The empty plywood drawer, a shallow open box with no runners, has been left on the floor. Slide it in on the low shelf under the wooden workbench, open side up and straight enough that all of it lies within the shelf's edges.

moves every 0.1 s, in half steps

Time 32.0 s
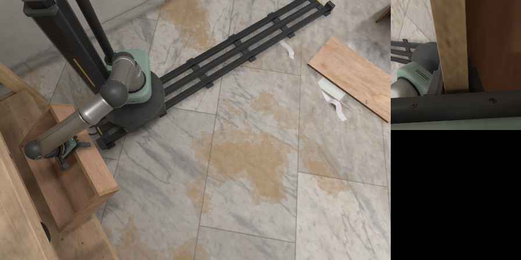C571 R382774321541586528429550451023e431699351

R463556467486496522500
R456556463484498526500e480546462
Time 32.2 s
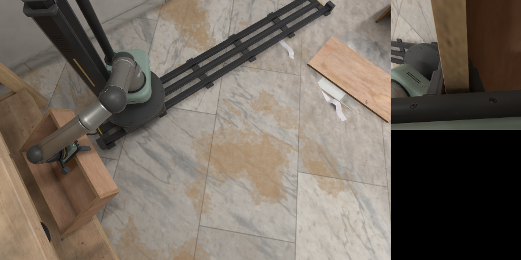C571 R378781318539587529429549449024e429703347

R450552462480502528500e480546465
R449556464477502535500e489534474
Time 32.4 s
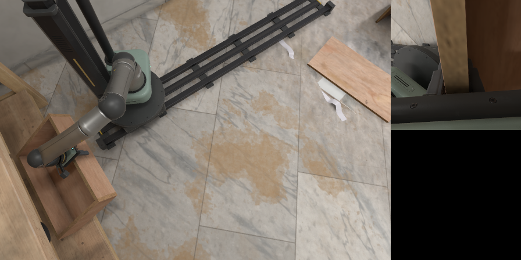C571 R374788314536590526427544448022e426709344

R457560470477500535500e496528478
R459562471474500536500e502528479
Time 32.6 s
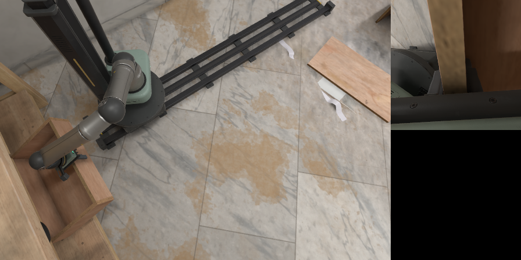C571 R369796311530593522424537446020e426713341

R457562470473500538500e504530480
R453556466476500537500e495534479
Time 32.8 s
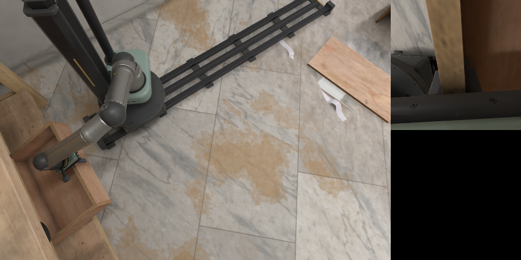C571 R365805308523596516422528444018e426717339

R448546461479500532500e480538478
R441536457481500526500e463540476
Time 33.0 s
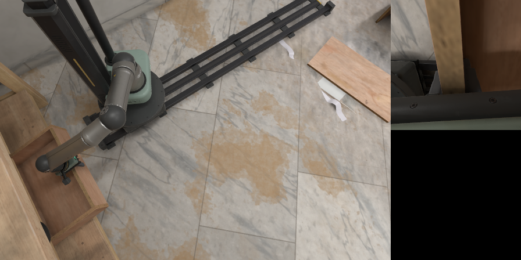C571 R360811304517598512420520444018e424722338

R435530456485500524500e446546478
R436530454487500520500e439548479
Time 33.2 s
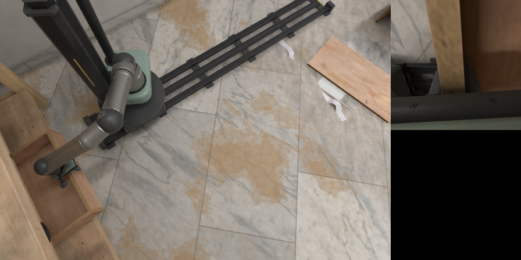C571 R353816299512599509419515443018e420726336

R436524454489500517500e429552480
R435518456491500513500e420554484
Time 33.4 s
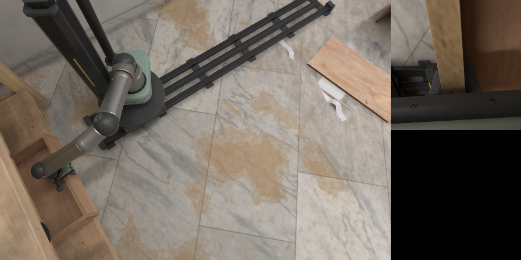C571 R346820294508600506419510442017e414731334

R434512453492500511500e410556490
R433512455493500510500e403558496
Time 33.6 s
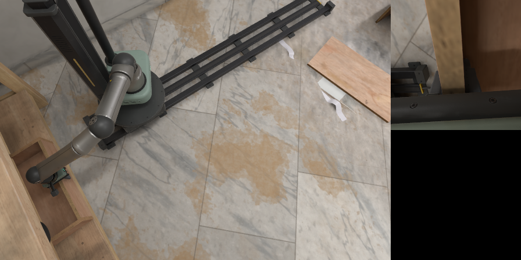C571 R338822289505600505419507442018e407736333

R435510456493500510500e396560503
R446506462e400556508
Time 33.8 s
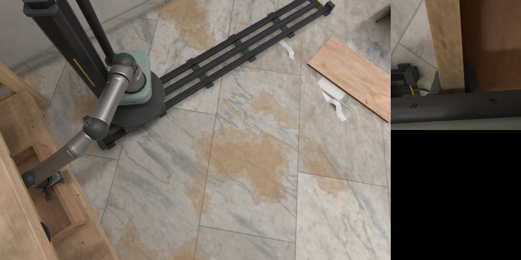C571 R331824284503600504418505442017e399742333

R458506473492500507500e415548511
R474512484491500509500e441538509
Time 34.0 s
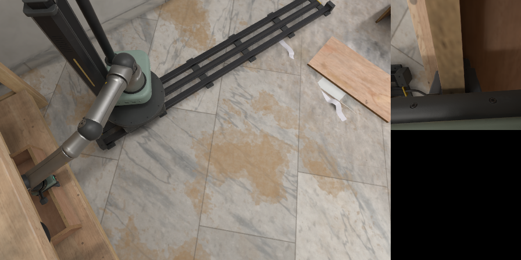C571 R326825280502600503419503442018e393746334

R489516492492500507500e458528507
R499508497493500505500e465520506
